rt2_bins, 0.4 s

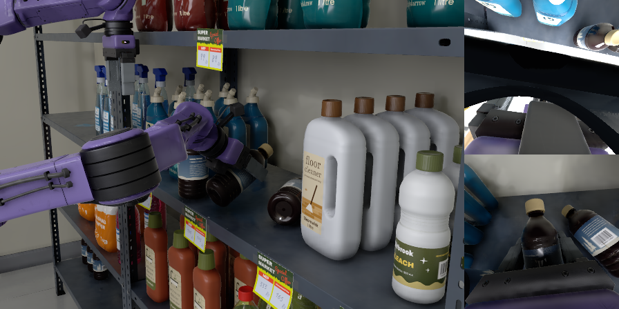R 681 -143 75, 79 16 -60, 20 -98 0, 63. L 478 111 250, 0 0 -100, 0 -100 0, 94. Camera 73 -1064 371, 51 83 -23, 85 -52 0

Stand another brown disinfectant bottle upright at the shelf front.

0 115 127 147 140 72 116 107 128 128 128 128 128 128 0
